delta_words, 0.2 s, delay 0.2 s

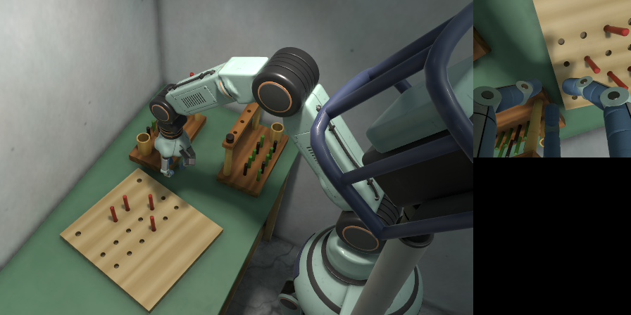R -106 1016 758, 1 100 0, -99 1 -12, 27, tips 0 -22 147, 19 11 146, -19 11 146. Camera 1207, 6 78 62, 100 -7 0

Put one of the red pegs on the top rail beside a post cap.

R left 61 down 52 near 37 ccw 1t500500500i500500500m500500500
